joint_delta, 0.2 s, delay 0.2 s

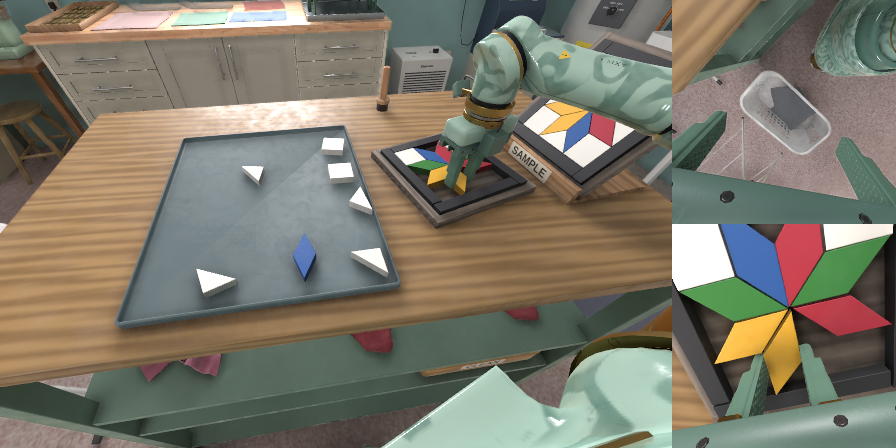R joints 92 81 -78 107 -129 116 -9, 430 -450 965, 0 -1 -100, -8 -100 1, 32. L joints 155 81 -115 139 164 -129 -149, 300 317 1082, 1 0 -100, -97 -26 -1, 110. Torso joints 277. Base. Head -28 48. Camera 161 -37 1310, 59 -32 -74, -47 -88 0

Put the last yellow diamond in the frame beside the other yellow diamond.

R495499499499501493498490 B500500500
